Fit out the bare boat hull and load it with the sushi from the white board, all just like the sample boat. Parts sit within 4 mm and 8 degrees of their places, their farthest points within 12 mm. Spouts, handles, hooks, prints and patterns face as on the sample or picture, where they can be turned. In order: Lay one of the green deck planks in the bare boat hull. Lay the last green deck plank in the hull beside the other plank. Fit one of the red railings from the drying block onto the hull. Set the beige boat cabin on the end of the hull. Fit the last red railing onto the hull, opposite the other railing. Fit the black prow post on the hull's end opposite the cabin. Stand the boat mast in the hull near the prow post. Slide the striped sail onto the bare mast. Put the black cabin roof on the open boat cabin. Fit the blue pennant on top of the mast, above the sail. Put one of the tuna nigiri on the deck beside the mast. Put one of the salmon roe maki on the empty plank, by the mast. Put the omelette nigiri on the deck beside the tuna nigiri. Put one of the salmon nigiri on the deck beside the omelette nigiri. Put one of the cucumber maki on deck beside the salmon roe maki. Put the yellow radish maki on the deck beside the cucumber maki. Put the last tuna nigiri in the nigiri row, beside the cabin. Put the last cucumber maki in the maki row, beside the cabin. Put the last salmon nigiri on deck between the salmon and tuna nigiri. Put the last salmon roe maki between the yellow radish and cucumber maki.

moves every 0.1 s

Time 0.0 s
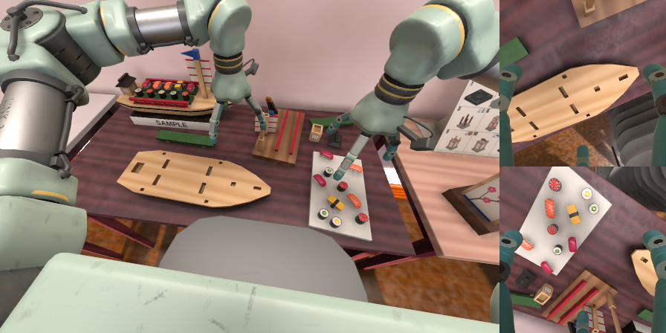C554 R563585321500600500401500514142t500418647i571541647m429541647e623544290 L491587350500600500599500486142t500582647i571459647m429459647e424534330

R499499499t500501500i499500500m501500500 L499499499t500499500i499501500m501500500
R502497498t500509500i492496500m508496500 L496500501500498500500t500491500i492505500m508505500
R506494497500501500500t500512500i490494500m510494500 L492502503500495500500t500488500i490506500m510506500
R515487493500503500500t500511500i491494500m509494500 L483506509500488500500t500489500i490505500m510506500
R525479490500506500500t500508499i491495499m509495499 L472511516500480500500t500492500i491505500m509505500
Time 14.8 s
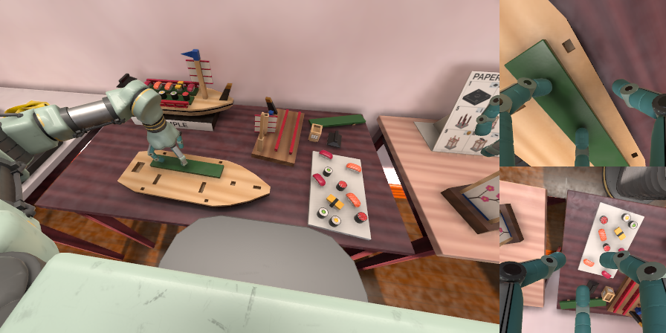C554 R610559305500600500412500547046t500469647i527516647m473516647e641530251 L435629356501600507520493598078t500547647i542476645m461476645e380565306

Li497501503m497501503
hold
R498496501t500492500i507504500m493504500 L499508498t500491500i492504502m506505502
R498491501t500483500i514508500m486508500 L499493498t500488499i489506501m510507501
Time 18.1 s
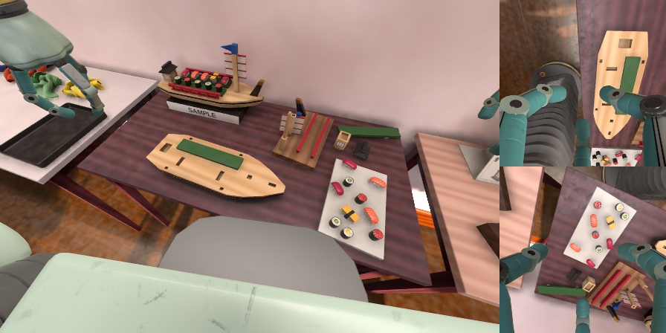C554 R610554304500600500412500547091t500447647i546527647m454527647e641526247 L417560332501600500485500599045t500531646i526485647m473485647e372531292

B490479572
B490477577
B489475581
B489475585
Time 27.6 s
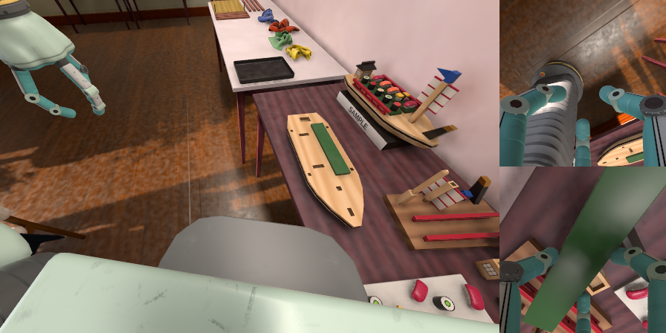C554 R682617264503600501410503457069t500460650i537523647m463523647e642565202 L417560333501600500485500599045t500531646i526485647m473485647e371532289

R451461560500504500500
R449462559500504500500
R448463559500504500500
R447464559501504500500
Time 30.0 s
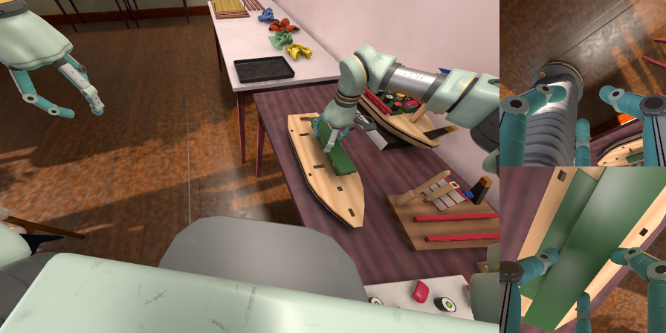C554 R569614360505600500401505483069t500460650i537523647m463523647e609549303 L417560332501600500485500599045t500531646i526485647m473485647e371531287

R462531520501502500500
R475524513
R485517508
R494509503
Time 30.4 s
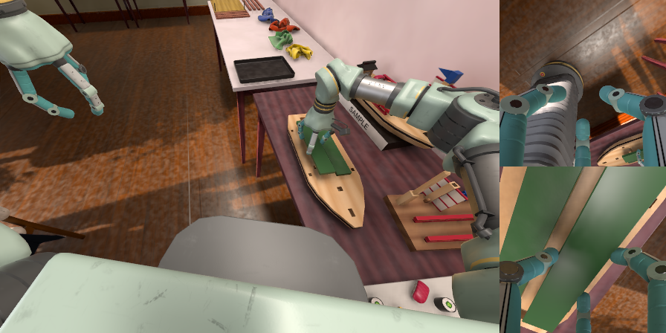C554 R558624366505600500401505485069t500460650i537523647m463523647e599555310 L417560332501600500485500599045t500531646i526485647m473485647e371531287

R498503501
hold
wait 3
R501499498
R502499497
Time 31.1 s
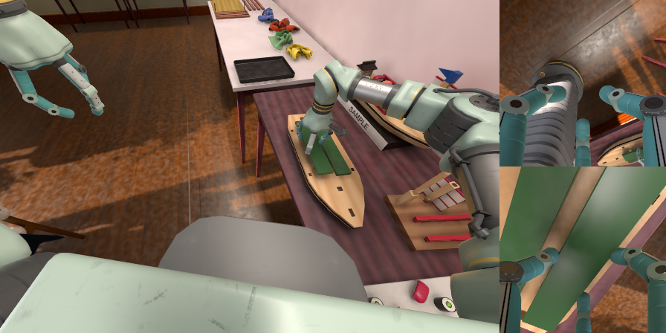C554 R558625366505600501401505485069t500460650i537523647m463523647e598556310 L417560332501600500485500599045t500531646i526485647m473485647e371531287

hold
hold
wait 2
R501499499500501500500
R503501500
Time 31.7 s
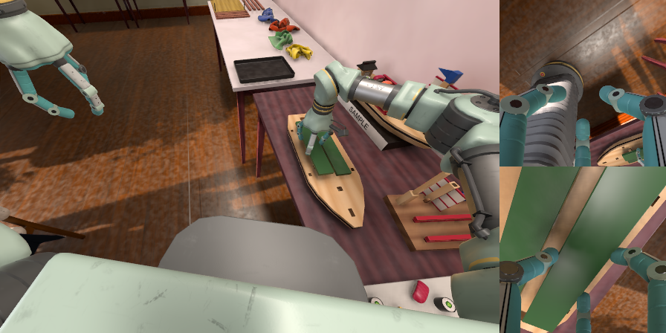C554 R558625366505600501401505485069t500460650i537523647m463523647e598556310 L417560332501600500485500599045t500531646i526485647m473485647e371531287

R503502500
R504503501
R503504500
R503505500
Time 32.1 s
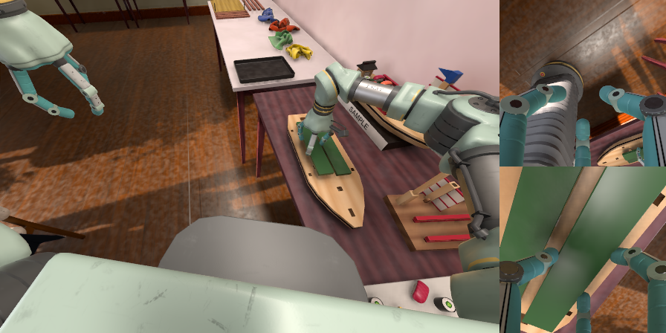C554 R559627367505600501401505486069t500460650i537523647m463523647e598557310 L417560332501600500485500599045t500531646i526485647m473485647e371531287

R502505499
R501505499
R501505499
R500506498
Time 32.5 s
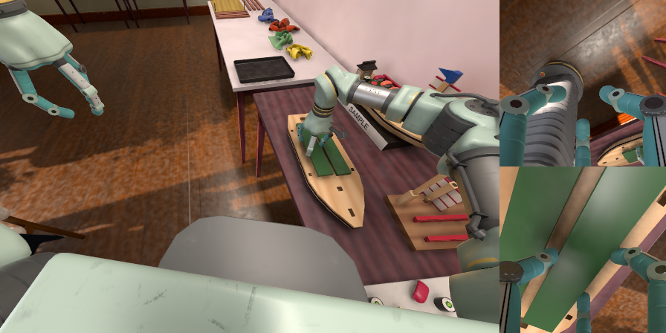C554 R559629367505600501401505486068t500460650i537523647m463522647e598558310 L417560332501600500485500599045t500531646i526485647m473485647e371531287

R501507498
R501507498
R501508498
R501508498
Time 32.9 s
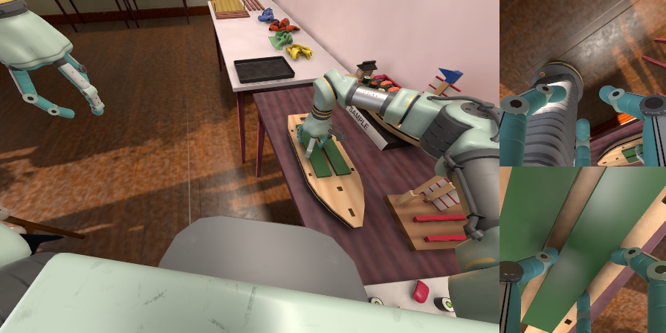C554 R559630367505600501401505486068t500460650i537523647m463522647e598560310 L417560332501600500485500599045t500531646i526485647m473485647e371531287

R501506498
R501498499500500500500
R501498498i496491499
hold
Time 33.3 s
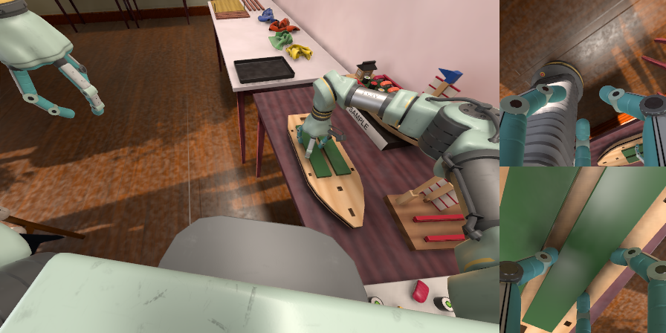C554 R560631367505600501401505486068t500459650i537522647m463522647e598560310 L417560332501600500485500599045t500531646i526485647m473485647e371531288

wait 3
R501498498t500514497i495494499m507492498
Rt500506499i498497500m502496500
R500497498t500499500i501500500m499500500
R499495498t500498500i502500500m498501500
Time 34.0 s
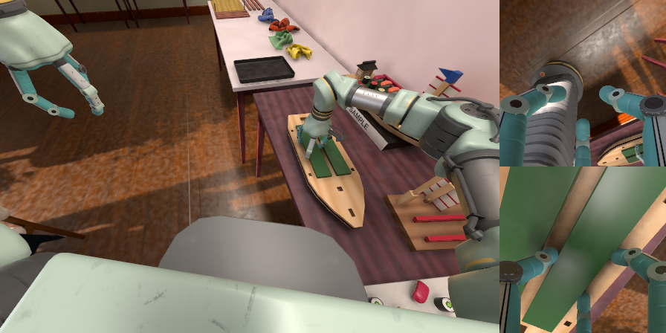C554 R559631367505600501401505486070t500458650i536524647m463523647e598560310 L417560332501600500485500599045t500531646i526485647m473485647e371531287

R499491498t500497500i503501500m497501500
R500487499t500496499i504502500m496502500
R502486499t500490498i507503500m494503500
R504488499500500499500t500495498i504501500m497501500
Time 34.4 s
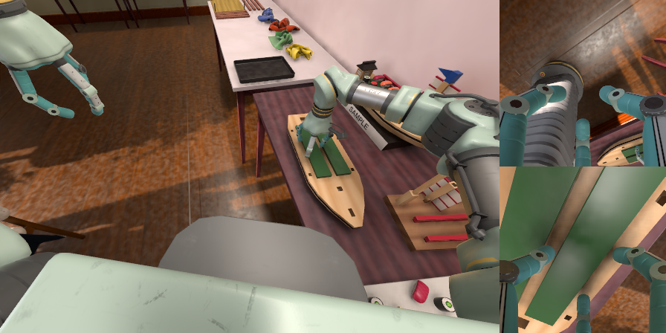C554 R559628367505600501401505486079t500453649i540525647m459525647e598558310 L417560332501600500485500599045t500531646i526485647m473485647e371531287

R510492500500501498500t500499498i501499500m500499500
R516495501t500503499i498497500m502498500
R521499501501501497500t500503499
R522501501
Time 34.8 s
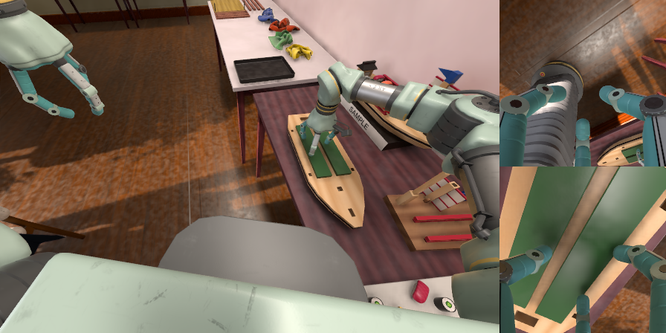C554 R563626367507600501401507487080t500452647i541524647m459524647e600556309 L417560332501600500485500599045t500531646i526485647m473485647e371531287

R516503500m501499500
R509504499500500499500
R503506499
R501507499
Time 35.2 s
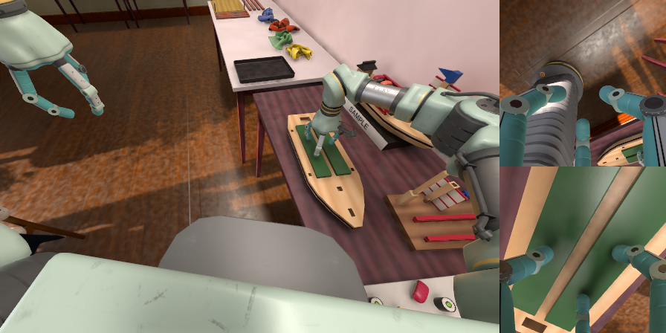C554 R567628368509600501401509487078t500453647i541523647m459524647e601557309 L417560332501600500485500599045t500531646i526485647m473485647e371531287

R501508499
R501509499
R501512498i499501500
R502514499i498501500
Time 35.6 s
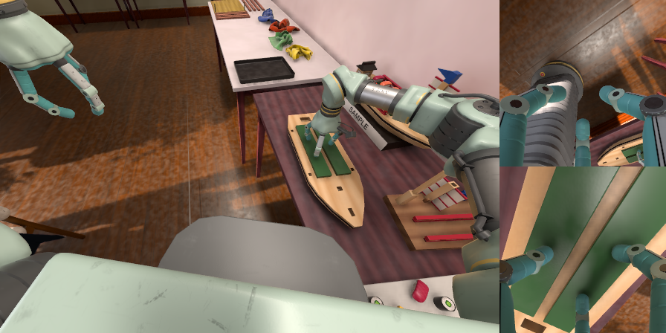C554 R567628368508600501401509487077t500453647i541522646m460523646e601558309 L417560332501600500485500599045t500531646i526485647m473485647e372531288

R502514499i498502501
hold
Ri497503502m500502501
Ri496503502
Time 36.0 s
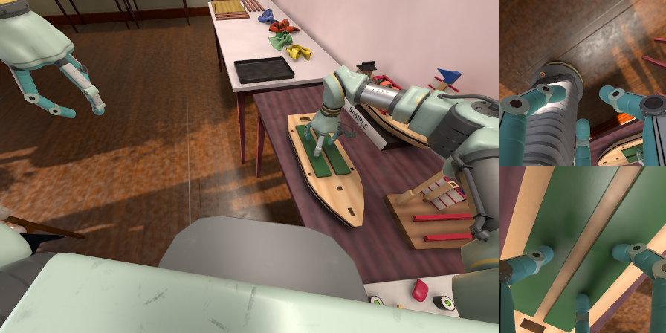C554 R567629369507600502401507487077t500453647i542522645m460522646e601558310 L417560333501600500485500599045t500531646i526485647m473485647e372531289

Rm499502501
hold
R502506496t500508500i491498502m507497501
R502492494500501498500t500512500i489496501m510495501
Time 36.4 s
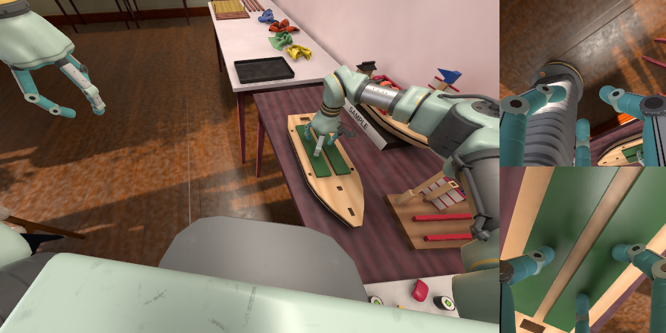C554 R567629369507600501401507487074t500457647i541522646m460522646e601558310 L417560333501600500485500599045t500531646i526485647m473485647e372531289

R504482485500504498500t500512500i489496501
R506474473501508498500t500510500i489495500m510495500
R510472455501514499500t500505500i496498500m504497500
R514478437501519500500t500503500i496498500m504497500
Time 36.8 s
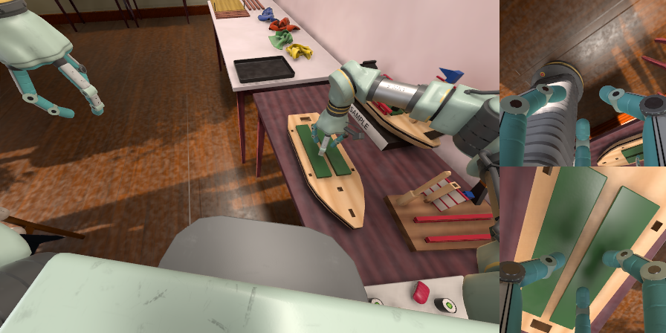C554 R569622358509600501400509497050t500469647i530517647m471516647e607554305 L417560332501600500485501599045t500531646i526485647m473485647e371531287

R519484426500523501500t500502500m502499500
R522488421500526502500t500506498i492495498m508496498
R526489421500527502500t500501500i498499500m502499500
R530491421500529502500t500499500i499499500m500500501
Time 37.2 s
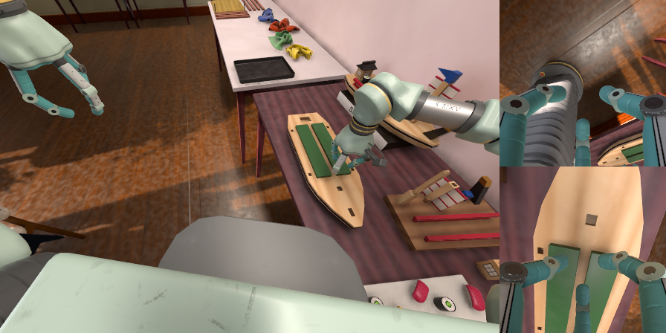C554 R575618337507600500403507522040t500472646i525514646m476514646e623553291 L417560332501600500485500599045t500531646i526485647m473485647e371531288

R536492423500529502500m498501501
R542493426500530502500
R549495431500531502500
R556497436500532502500
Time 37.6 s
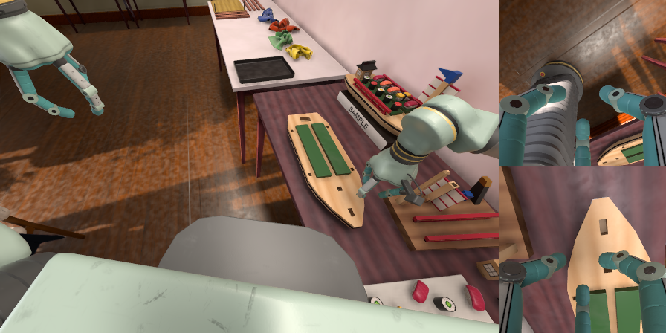C554 R587616313505600499415505553044t500470646i526515646m474515647e639555268 L417560332501600500485500599045t500531646i526485647m473485647e371531288

R563500444500532502500
R568502452500532501500
R573505460500531501500
R576507468501530501500
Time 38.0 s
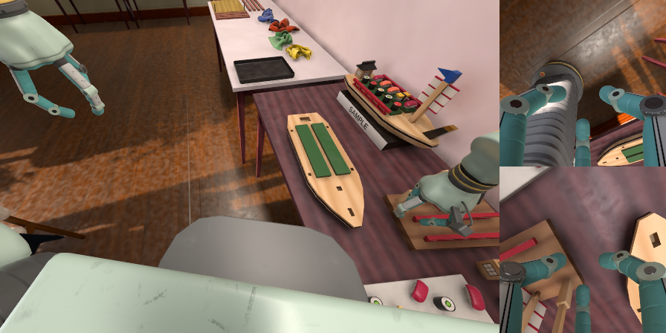C554 R612617295502600498443503582044t500470646i526515646m474515647e647555240 L417560332501600500485500599045t500531646i526485647m473485647e371531288

R579508475501529501500
R581509480502528500500
R581510484502527500500
R579510488502526499500
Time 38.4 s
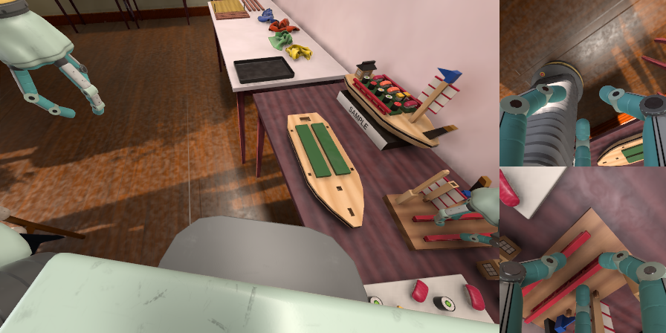C554 R638620289500600499472501596044t500470646i526515646m474515647e647553221 L417560333501600500485500599045t500531646i526485647m473485647e371531288

R572511491501523500500
R561513493501519499500
R545513495501514499500
R530512497501509499500
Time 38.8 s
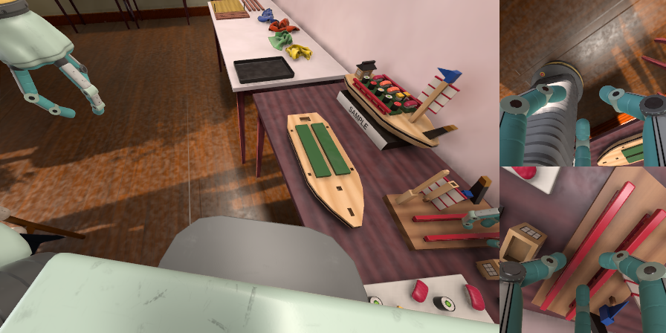C554 R657625287500600500493500600044t500470646i526515646m474515647e646553218 L417560333501600500485500599045t500531646i526485647m473485647e371531288

R517508498500505499500
hold
hold
hold
hold
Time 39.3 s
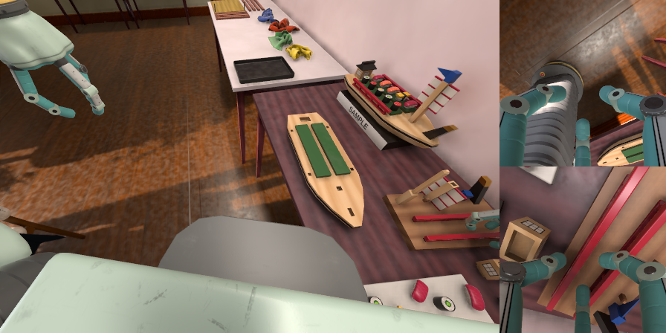C554 R661627287501600500496500600044t500470646i526515646m474515647e647553219 L417560332501600500485500599045t500531646i526485647m473485647e371531288

hold
hold
R498499500
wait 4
R499503500
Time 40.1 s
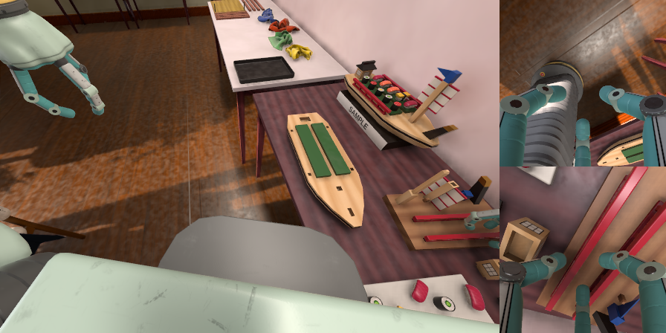C554 R660627287501600500496500600044t500470646i526515646m474515647e647553219 L417560332501600500485500599045t500531646i526485647m473485647e371531288

R499509500501501501500
R499515500
R500519500
R500519500
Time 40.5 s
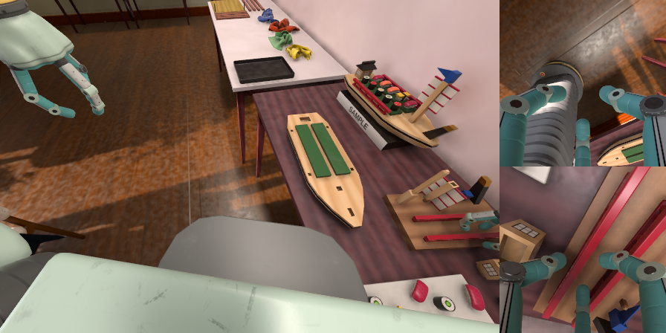C554 R660631287500600500496500600044t500470646i526515646m474515647e647554220 L417560332501600500485500599045t500531646i526485647m473485647e371531288

R499517501
R499511500
R499505500500500500500
hold
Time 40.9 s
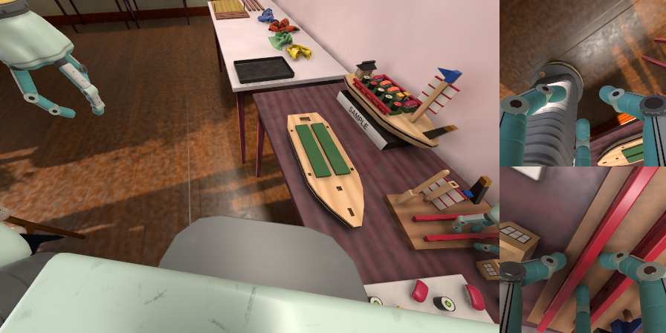C554 R660636287500600500497500600044t500470646i526515646m474515647e647555221 L417560332501600500485500599045t500531646i526485647m473485647e371531288

hold
Rt500508500i495497501m506497500
Rt500507501
Rt500510499i494497500m506497500
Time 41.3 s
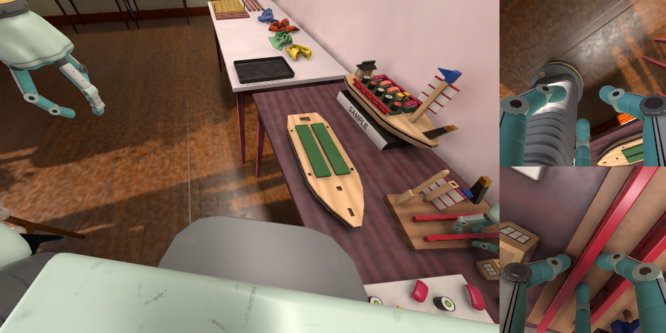C554 R660636288500600500497500600034t500476647i522513647m479513647e647555221 L417560332501600500485500599045t500531646i526485647m473485647e371531288

Rt500511498i495497500m504497500
Rt500512497
Rt500511497i498499500
Rt500511497
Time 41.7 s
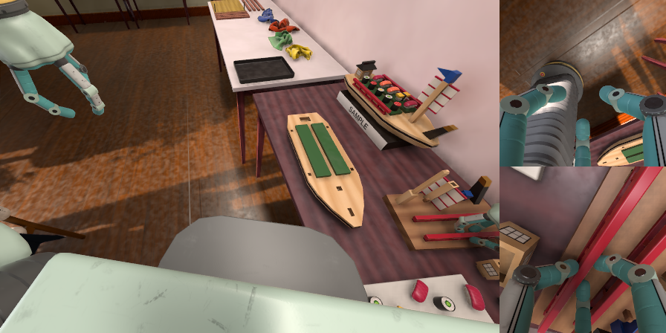C554 R660636288500600500497500600023t500486645i519512647m481512647e647555221 L417560332501600500485500599045t500531646i526485647m473485647e371531288

Rt500510498i498498499m502498499
Ri497496498m502496498
Rt500510497i497493497m503493497
Rt500511496i496491496m503490496
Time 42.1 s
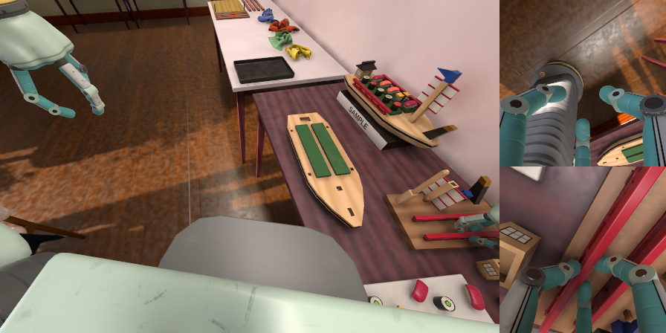C554 R660636288500600500497500600022t500489646i519513647m481513647e647555221 L417560333501600500485500599045t500531646i526485647m473485647e371531288

Ri496489496m504488496
hold
hold
R499494500
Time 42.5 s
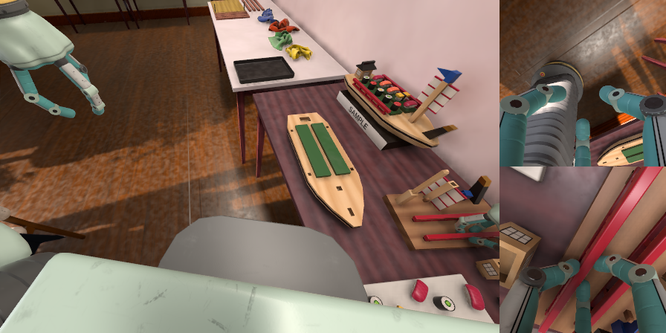C554 R660636287500600500497500600021t500488647i519511646m481511646e647555222 L417560333501600500485500599045t500531646i526485647m473485647e371531288

R499488501
R499480502500499500500
R497473503500498500500
R492463508500495500500
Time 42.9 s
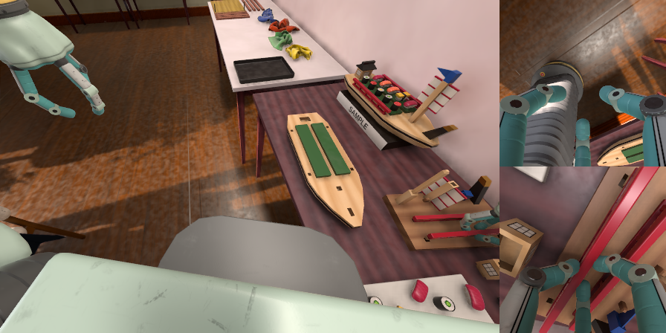C554 R660630288500600500495500600021t500487647i518511646m482511646e647554221 L417560333501600500485500599045t500531646i526485647m473485647e371531288

R486453515500491500500i499500500m500499500
R477442525500485500500i499500501m500499501
R470436533500481500500m501498501
R466432538500478500500i499494500m502493500
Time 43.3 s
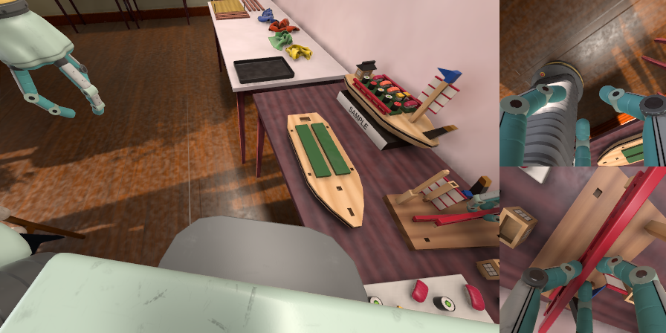C554 R653612297500600500479500598022t500491646i518515648m481515648e647553225 L417560333501600500485500599045t500531646i526485647m473485647e371531288

R464431541500477500500i499489499m503489498
R464431541500476500500i497488497m504487496
R463433541500476500500e493482556
R461441543500474500500e490476557
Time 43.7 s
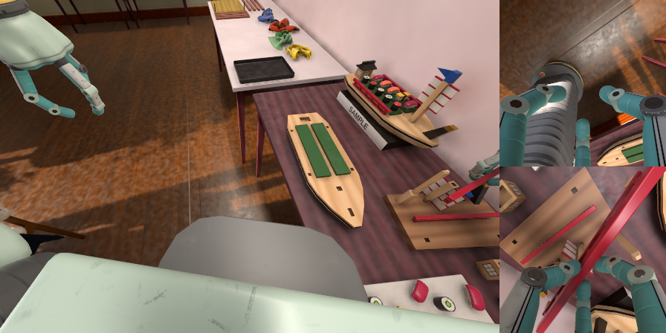C554 R641590310500600500453500588021t500489647i518513648m481512648e647551240 L417560332501600500485500599045t500531646i526485647m473485647e371531288

R458453546500472500500
R454477551500470500500
R452501554500468500500
R451524556500468500500
